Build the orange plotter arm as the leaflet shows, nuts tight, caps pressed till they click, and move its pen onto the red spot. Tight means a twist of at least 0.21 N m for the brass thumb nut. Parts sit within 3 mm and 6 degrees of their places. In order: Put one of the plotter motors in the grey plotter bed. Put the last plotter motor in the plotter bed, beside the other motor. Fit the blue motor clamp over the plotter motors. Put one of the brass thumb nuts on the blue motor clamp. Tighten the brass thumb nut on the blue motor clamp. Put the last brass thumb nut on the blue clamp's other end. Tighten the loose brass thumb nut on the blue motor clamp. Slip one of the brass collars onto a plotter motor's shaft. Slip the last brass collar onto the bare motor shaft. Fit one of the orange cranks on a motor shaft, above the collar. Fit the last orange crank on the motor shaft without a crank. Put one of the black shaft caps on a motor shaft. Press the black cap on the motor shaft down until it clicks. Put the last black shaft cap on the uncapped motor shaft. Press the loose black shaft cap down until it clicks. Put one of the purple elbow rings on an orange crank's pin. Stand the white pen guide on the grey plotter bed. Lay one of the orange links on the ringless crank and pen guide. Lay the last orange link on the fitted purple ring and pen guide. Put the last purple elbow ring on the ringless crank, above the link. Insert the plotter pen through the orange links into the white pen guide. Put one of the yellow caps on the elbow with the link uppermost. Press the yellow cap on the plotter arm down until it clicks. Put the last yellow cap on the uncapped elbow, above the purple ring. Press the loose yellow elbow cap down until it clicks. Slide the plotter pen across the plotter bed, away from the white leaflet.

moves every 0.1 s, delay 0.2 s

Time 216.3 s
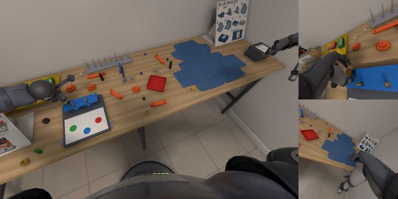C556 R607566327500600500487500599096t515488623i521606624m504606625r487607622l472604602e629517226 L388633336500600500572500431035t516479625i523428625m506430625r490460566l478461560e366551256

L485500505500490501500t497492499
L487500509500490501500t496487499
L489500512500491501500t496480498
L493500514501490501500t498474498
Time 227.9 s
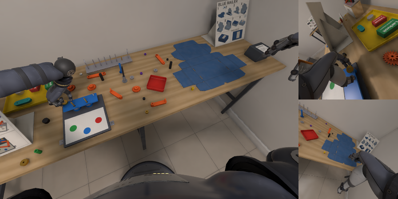C556 R607566327500600500487500599096t515488623i521606624m504606625r487607622l472604602e629517226 L390633335500600500588500547035t515478624i523428626m506428625r490460566l478461560e380556280

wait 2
Lt500496500i500505500m500504500
Lm500505500
Lt500496500i500503500m500502500
Lt500496501i500500499m500499500
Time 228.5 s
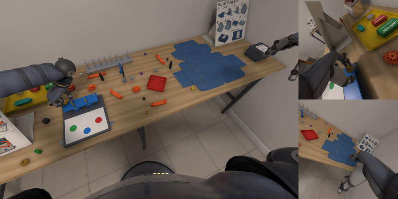C556 R607566327500600500487500599096t515488623i521606624m504606625r487607622l472604602e629517226 L390633334500600500588500547034t515477624i524429626m506429625r490460566l478461560e380556280

L501500501499501500500t500497500
Lt500496500
L500500500500500500500t500495500i500499500
hold
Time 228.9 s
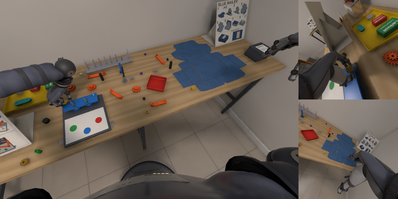C556 R607566327500600500487500599096t515488623i521606624m504606625r487607622l472604602e629517226 L390633335500600500589500546028t515472625i524430625m506429626r490460566l478461560e380556280

Lt500496500
Lt500495500
Lt500499499m500501499
L500500500t501485494i499508498m500509497r500500498l501500499
Lt504470486i498516496m499517494r500500497l501500497
